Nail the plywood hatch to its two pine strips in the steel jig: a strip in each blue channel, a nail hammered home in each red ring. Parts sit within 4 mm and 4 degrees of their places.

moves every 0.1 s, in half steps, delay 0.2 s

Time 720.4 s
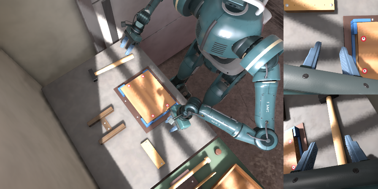C567 R459770435445570455454519587060e527737525 L519771322458589484464500593041e610726297

done
